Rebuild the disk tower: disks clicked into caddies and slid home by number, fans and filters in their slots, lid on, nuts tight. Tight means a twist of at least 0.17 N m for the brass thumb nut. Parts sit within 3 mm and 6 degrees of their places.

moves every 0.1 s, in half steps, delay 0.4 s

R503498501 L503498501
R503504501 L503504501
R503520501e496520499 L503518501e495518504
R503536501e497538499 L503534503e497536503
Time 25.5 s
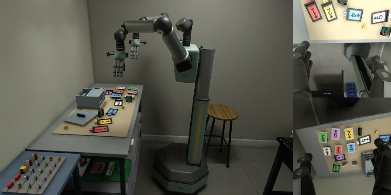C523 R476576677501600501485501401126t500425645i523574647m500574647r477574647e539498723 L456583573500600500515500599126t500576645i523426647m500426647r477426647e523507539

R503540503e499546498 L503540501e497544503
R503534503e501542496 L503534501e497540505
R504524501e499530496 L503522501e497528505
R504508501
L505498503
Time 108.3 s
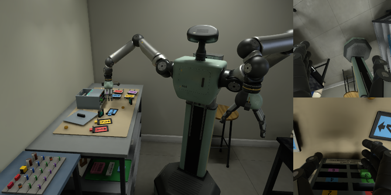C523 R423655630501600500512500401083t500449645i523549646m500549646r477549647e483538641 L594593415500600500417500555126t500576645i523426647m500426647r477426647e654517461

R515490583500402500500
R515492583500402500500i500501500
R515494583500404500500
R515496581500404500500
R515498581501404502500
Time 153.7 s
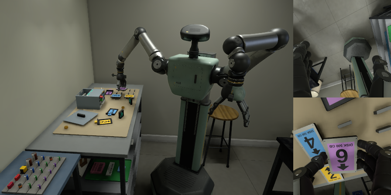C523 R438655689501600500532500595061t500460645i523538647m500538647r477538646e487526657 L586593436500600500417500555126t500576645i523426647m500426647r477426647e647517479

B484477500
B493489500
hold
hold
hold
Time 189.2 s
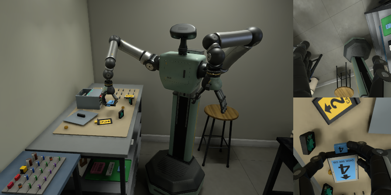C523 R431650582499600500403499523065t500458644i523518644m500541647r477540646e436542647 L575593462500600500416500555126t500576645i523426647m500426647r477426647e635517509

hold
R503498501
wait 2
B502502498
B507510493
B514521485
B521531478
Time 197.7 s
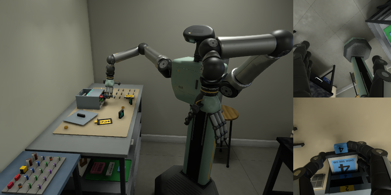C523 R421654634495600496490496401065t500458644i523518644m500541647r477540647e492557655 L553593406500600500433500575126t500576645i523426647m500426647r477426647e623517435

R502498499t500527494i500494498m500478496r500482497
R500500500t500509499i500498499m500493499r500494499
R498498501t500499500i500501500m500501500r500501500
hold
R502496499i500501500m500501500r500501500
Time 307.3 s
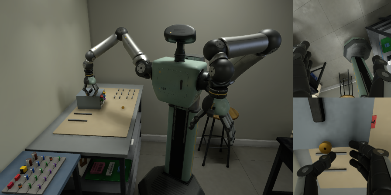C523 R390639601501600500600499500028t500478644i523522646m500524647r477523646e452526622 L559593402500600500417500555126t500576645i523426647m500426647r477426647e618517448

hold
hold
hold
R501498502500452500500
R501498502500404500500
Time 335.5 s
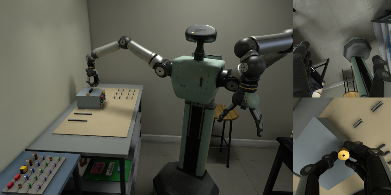C523 R384636646501600500566499575020t500483644i523512645m500521647r477512645e461540617 L592593416500600500417500555126t500576645i523426647m500426647r477426647e652517462

hold
hold
hold
R503500501498504501500
R503502501498514501500
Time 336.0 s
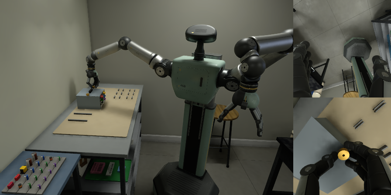C523 R384638646501600500566499575020t500483644i523512645m500521647r477512645e460541618 L592593416500600500417500555126t500576645i523426647m500426647r477426647e652517462

R503502501500550500500
R503500501500590500500
R503498501500608500500
R503498503500604500500
R503498503500564500500
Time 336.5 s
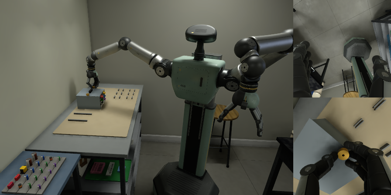C523 R384639647501600499573500569020t500483644i523512645m500520647r477512645e460542618 L592593416500600500417500555126t500576645i523426647m500426647r477426647e652517462

R503498501500524500500
hold
hold
R504498501500498500500
hold
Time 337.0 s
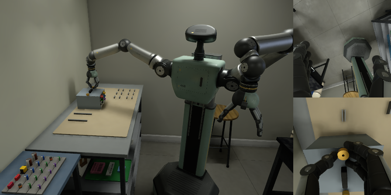C523 R384639647501600499600499498020t500483644i523512645m500520646r477512645e460546621 L592593416500600500417500555126t500576645i523426647m500426647r477426647e652517462

Rt500504499m500494499
R503496501t500501500m500500501
R507496502t500499500i500501500m500501500r500501500
R513496500
R522496510t500499499i500502500m500501499r500502500
R532496528i500502500m500502500r500502500
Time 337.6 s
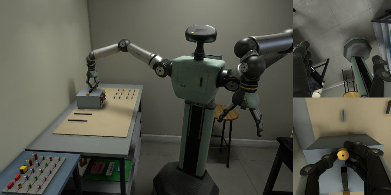C523 R384639647501600500600499498020t500482644i523512645m500520647r477512645e460546621 L592593416500600500417500555126t500576645i523426647m500426647r477426647e652517462

R541498529t500500499i500505500m500504500r500505500
R550498512t500502498m500503500
R546498488t500503498m500501500
R534496467m500499500
R510498457t500502499
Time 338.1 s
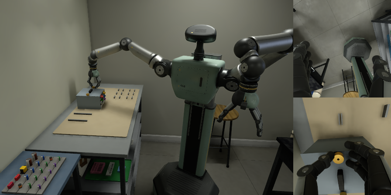C523 R388639650501600500600499498029t500475645i523514645m500522646r477514645e462544624 L592593416500600500417500555126t500576645i523426647m500426647r477426647e652517462

R486498460t500499501i500503501r500502501
R468500477t500498501i500504501r500504501
R460500498
R465498521t500496502
R479498540t500495502
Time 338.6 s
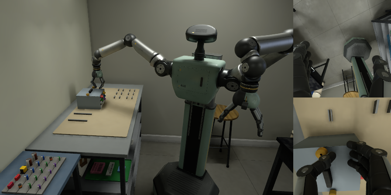C523 R395639644501600500600499498027t500478643i523518645m500523647r477518645e468537628 L593593416500600500417500555126t500576645i523426647m500426647r477426647e652517462

R503498551
R528498544
R544496522
R549496497t500503499
R538496474t500503499
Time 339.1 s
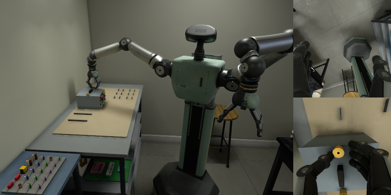C523 R386639647501600500600499498032t500473646i523522646m500523647r477522646e461544622 L592593416500600500417500555126t500576645i523426647m500426647r477426647e652517462

R518498457t500504499
R493498456
R471500467
R460500487t500499500
R460500514
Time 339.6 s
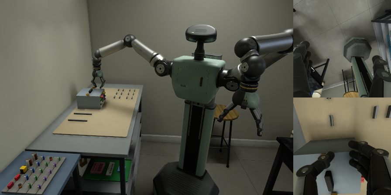C523 R396639648501600500600499497030t500475645i523522646m500523647r477522646e468538628 L593593416500600500417500555126t500576645i523426647m500426647r477426647e652517462

R473500536t500496500
R495498550t500496501
R521498548
R542496535
R555496510t500503499
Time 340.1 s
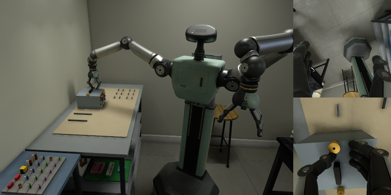C523 R387639643501600499600499498028t500477644i523522646m500523647r477522646e463542623 L592593416500600500417500555126t500576645i523426647m500426647r477426647e652517462

R557496480
R535498458t500502500e526478515
R502500445t500501500i500501501r500501501
R469500453
R447500477
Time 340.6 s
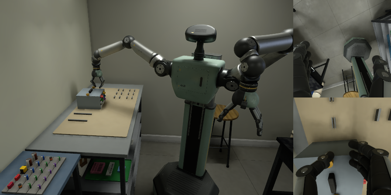C523 R395639651501600499600499498031t500474645i523522646m500523647r477522646e467540628 L592593417500600500417500555126t500576645i523426647m500426647r477426647e652517462

R446498508
R461498537
R479496540
R494496523
hold
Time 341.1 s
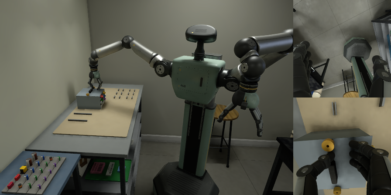C523 R389639641501600500600499498030t500475645i523523647m500523647r477523647e465540625 L592593416500600500417500555126t500576645i523426647m500426647r477426647e652517462

hold
hold
R506498500
R511498503
R522496516
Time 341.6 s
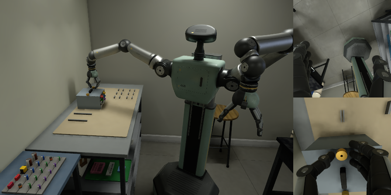C523 R385639647501600500600499498030t500475645i523523647m500523647r477523647e460547622 L592593416500600500417500555126t500576645i523426647m500426647r477426647e652517462

R532496530
R543498522
R549498502
R541498477t500504499
R525496459
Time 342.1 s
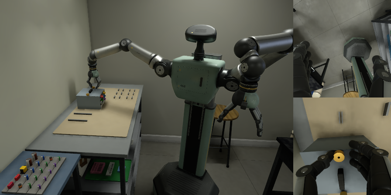C523 R387639649501600500600499498032t500473645i523523647m500523647r477523647e461545624 L592593416500600500417500555126t500576645i523426647m500426647r477426647e652517462

R498498454
R475500462
R462502485t500499501
R459500509
R472498532t500497501
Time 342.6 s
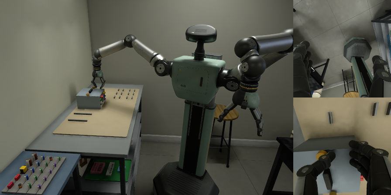C523 R396639646500600500600500498028t500477644i523523647m500523647r477523647e469539629 L593593416500600500417500555126t500576645i523426647m500426647r477426647e652517462

R491496547t500497501
R519496547t500498500
R538496534
R547496509t500502500
R546496486t500504499
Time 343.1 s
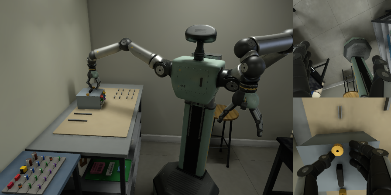C523 R386639646501600500600499498030t500475645i523523647m500523647r477523647e462544623 L592593416500600500417500555126t500576645i523426647m500426647r477426647e652517462

R529498466
R507498454t500503499
R481498460
R465500475
R460502500t500497501
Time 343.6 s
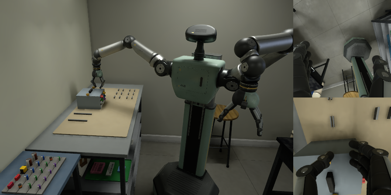C523 R395639650501600500600499497031t500474645i523523647m500523647r477523647e468540629 L593593417500600500417500555126t500576645i523426647m500426647r477426647e652517462

R463500524
R483500541t500495502
R508498552t500496501
R531496540
R546496519
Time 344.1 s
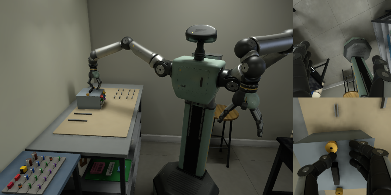C523 R389639642501600499600499498027t500479644i523523647m500523647r477523647e464542625 L592593416500600500417500555126t500576645i523426647m500426647r477426647e652517462

R546496492t500503499
R537498470
R512498457t500503499
R488498455t500502500
R468500470
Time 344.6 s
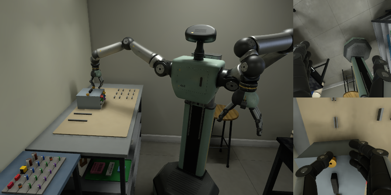C523 R393639652501600500600499498033t500472646i523523647m500523647r477523647e465543628 L592593417500600500417500555126t500576645i523426647m500426647r477426647e652517463

R455500491t500498501
R457500517
R465500534t500495501
R480500531t500496501
hold
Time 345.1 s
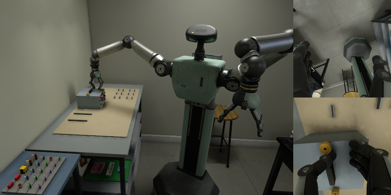C523 R392639642501600500600499498026t500479644i523523647m500523647r477523647e466540627 L593593416500600500417500555126t500576645i523426647m500426647r477426647e652517462

Rt500499500
Rt500501500
hold
hold
hold
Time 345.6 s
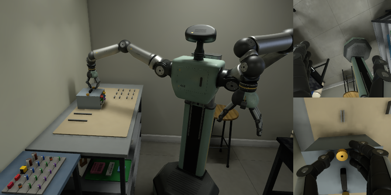C523 R385640647501600500600499498031t500474645i523523647m500523647r477523647e460547622 L592593417500600500417500555126t500576645i523426647m500426647r477426647e652517463

R503498501
hold
hold
R502496499500452500500
R500496500500404500500
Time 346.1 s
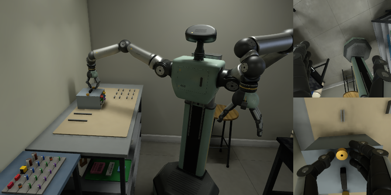C523 R385640647501600500600499498030t500475645i523523647m500523647r477523647e460547622 L592593416500600500417500555126t500576645i523426647m500426647r477426647e652517462

R501496502500388500500
R503498501498396501500
R504498501498434501500
hold
R503496501501498502500
hold
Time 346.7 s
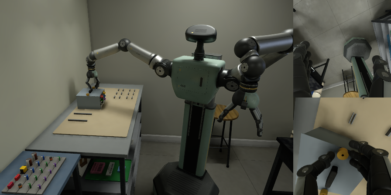C523 R384639647501600500586499552030t500475645i523523647m500523647r477523647e460545620 L592593416500600500417500555126t500576645i523426647m500426647r477426647e652517462

hold
R502498499500504500500t500503500i500498500m500498500r500498500
R502500499500506500500t500506500i500495500m500495500r500495500
Ri500495500r500495500
R503498501500510500500t500505500i500495500m500495500r500495500
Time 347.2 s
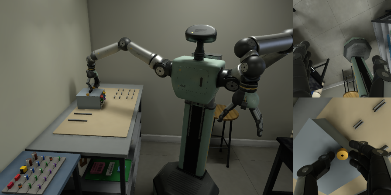C523 R385639647501600499567500574030t500475645i523523647m500523647r477523647e460543619 L592593416500600500417500555126t500576645i523426647m500426647r477426647e652517462

R503496501500546500500t500502499i500499500m500499500r500499500
R503498501500586500500t500504498i500499499m500498499r500499499
R503498501500604500500t500507497i500498499m500496499r500498499e496526514
R503498501500608500500t500508497i500497499m500495498r500497499
R504498501500608500500t500508497i500496499m500493498r500496499
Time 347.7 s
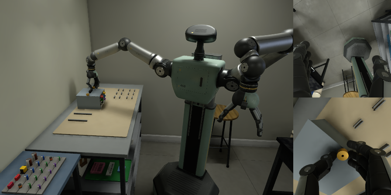C523 R384640647501600500571499571021t500480645i523518647m500519647r477518647e460544619 L592593416500600500417500555126t500576645i523426647m500426647r477426647e652517462

R505498503500608500500
R506498500500608500500t500507498m500492498
R506498500500606500500
R506498500499608498500i500499500
R504498501499608498500r500499500
